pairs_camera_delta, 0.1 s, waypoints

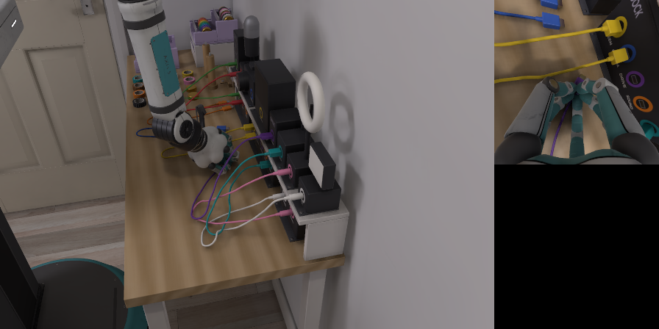R -55 -16 1133, 42 27 87, 63 60 -49, 9, tips 0 -13 144, 11 -4 144, 8 9 144, -5 10 144, -10 -6 144. Base. Camera 682, -2 -80 -60

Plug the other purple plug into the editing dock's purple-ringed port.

position x=-1 y=-3 z=-3 rotation rx=+1.6 ry=+0.3 rz=-0.5 grip=-9 thumb thumb_x=+0 thumb_y=+2 thumb_z=-1 index index_x=-3 index_y=+1 index_z=-1 middle middle_x=-3 middle_y=-3 middle_z=-2 ring ring_x=-1 ring_y=-3 ring_z=-1 little little_x=+1 little_y=+3 little_z=-1 | base forward=+0 left=+0 turn_left=+0.0
